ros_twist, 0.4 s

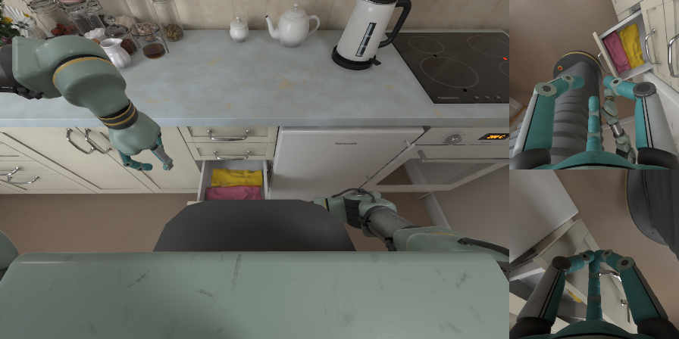R 336 -43 547, 26 0 -96, -48 87 -13, 0, tips 0 -7 147, 6 4 148, -7 4 147. L 348 247 980, 0 0 -100, 100 1 0, 34, tips 0 25 146, 22 -13 146, -21 -13 147. Base. Head 0 60. Camera 91 1 1384, 50 0 -87, 0 -100 0

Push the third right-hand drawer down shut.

right_twist: {linear: {x: 0.034, y: 0.001, z: 0.002}, angular: {x: 0.00, y: 0.02, z: 0.00}}
right_gripper: {position: 0.000}
right_thumb: {thumb_x: 0.000, thumb_y: 0.000, thumb_z: 0.000}
right_index: {index_x: 0.000, index_y: 0.000, index_z: 0.000}
right_middle: {middle_x: 0.000, middle_y: 0.000, middle_z: 0.000}
left_twist: {linear: {x: 0.000, y: 0.000, z: 0.000}, angular: {x: 0.00, y: 0.00, z: 0.00}}
left_gripper: {position: 0.034}
left_thumb: {thumb_x: 0.000, thumb_y: 0.000, thumb_z: 0.000}
left_index: {index_x: 0.000, index_y: 0.000, index_z: 0.000}
left_middle: {middle_x: 0.000, middle_y: 0.000, middle_z: 0.000}
cmd_vel: {linear: {x: 0.000, y: 0.000}, angular: {z: 0.000}}
head: {pan: 0.00, tilt: 0.00}
